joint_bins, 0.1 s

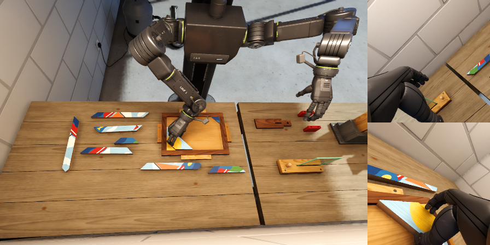R joints 119 14 -142 114 65 -76 146, 518 -157 31, 15 -13 -98, 71 -67 20, 47, tips 12 8 104, 20 69 105, 5 68 105, -8 34 54, -18 33 48. L joints 151 59 -125 107 -82 73 -137, 501 279 312, 0 0 -100, -100 0 0, 81, tips 13 10 103, 18 -89 104, 3 -90 105, -11 -90 102, -24 -88 86. Torso joints 613. Base. Camera 863 -179 826, -48 6 -87, 0 100 7

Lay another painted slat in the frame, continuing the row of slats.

128 127 128 128 128 127 129 150 128 128 128 128 128 128 128 128 128 128 128 128 128 128 128 128 128 128 128 128 128 128 255 128 128 128 128 128 128 128 128 128 128 128 128 128 128 128 128 128 128 128
